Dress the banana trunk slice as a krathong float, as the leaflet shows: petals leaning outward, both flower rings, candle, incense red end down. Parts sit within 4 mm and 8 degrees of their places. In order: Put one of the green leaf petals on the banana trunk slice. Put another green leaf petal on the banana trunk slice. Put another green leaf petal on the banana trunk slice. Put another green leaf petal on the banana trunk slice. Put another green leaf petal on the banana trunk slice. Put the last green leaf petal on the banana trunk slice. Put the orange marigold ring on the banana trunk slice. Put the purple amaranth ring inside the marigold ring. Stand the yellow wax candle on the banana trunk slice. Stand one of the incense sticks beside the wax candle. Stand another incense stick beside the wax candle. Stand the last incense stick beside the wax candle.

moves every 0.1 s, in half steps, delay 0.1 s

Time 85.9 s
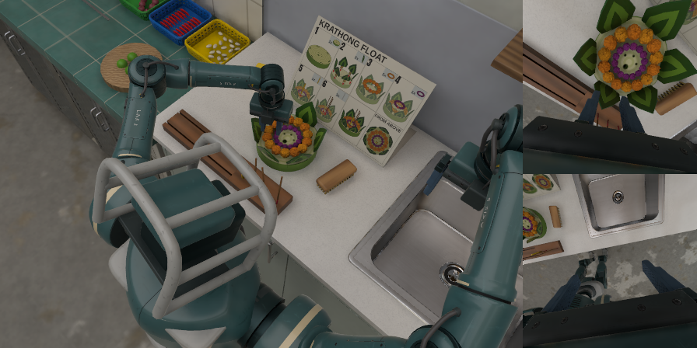C559 R583666332499600500575500434110e557645270 L502760440501600501599499485036e428696436

L421496413498428502500
L430518422498444500500
L448530445498464500500
L475530472498482502500
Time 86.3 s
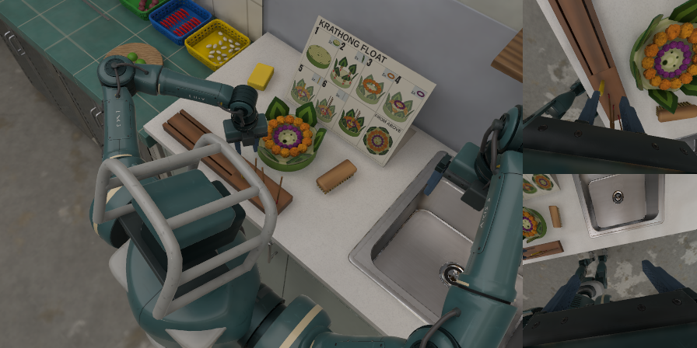C559 R583665332499600500575500434110e557645270 L488763424501600501596499527036e414697435

L493522491
hold
L500504500
hold
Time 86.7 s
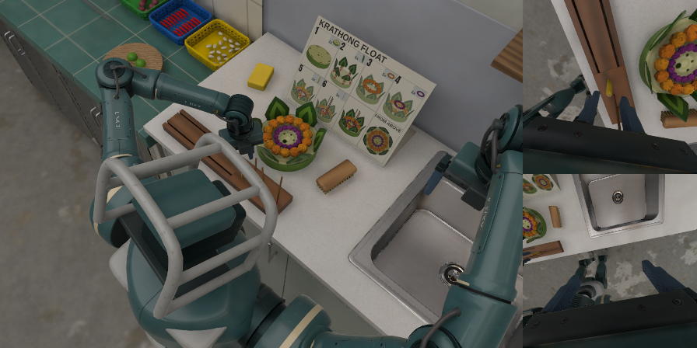C559 R583666332499600500575500434110e557645270 L487766423500600500596500530036e414698435

L500500500
L500506500
L498516498
L498530498
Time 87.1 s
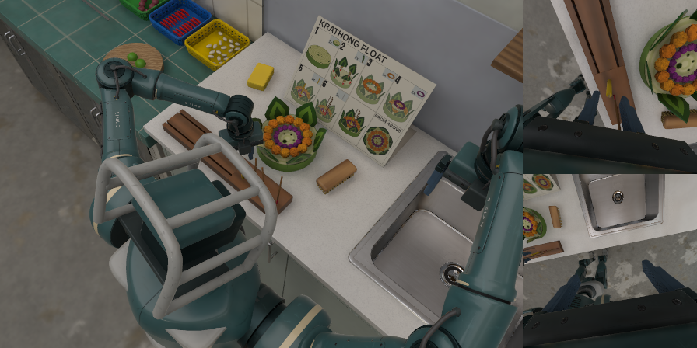C559 R583666332499600500575500434110e557645270 L487767423500600500596500529036e414699435

L498540498e506506501
L500544498e508510503
L500540500
L500532500
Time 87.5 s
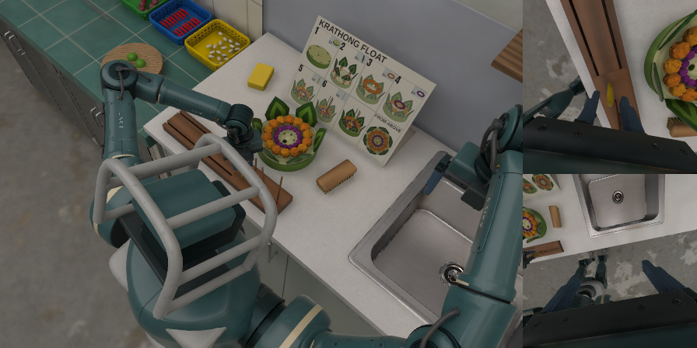C559 R583666332499600500575500434110e557645270 L487776423500600500596500530036e416701436

L500522500
L500512500
hold
hold
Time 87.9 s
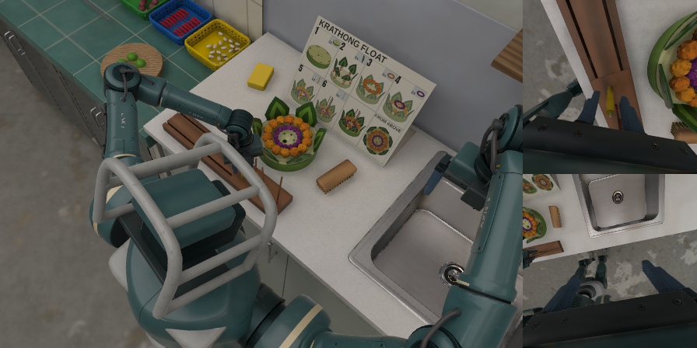C559 R583666332499600500575500434110e557645270 L487780423500600500596500530036e416703436

L500498500500500498464
hold
L500500500
hold
